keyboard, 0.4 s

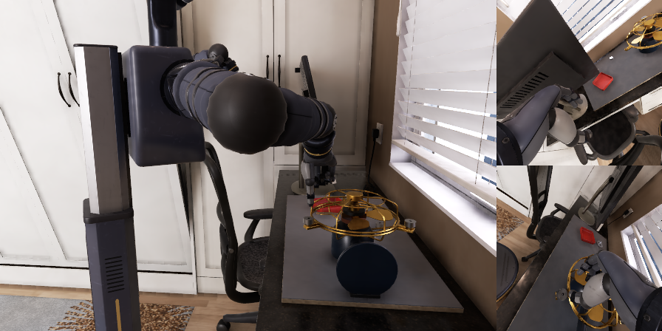R 145 268 799, 0 100 0, 23 0 97, 21, tips 15 22 124, 15 73 126, 6 43 74, -10 41 66, -22 39 59. L -5 94 1289, -1 100 1, -100 -1 9, 56, tips 15 -11 124, 23 -83 125, 7 -82 125, -10 -40 66, -21 -39 60. Base. Camera 454, 0 23 97, 100 2 0

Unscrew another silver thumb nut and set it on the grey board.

R> a8 f13 s18 e2
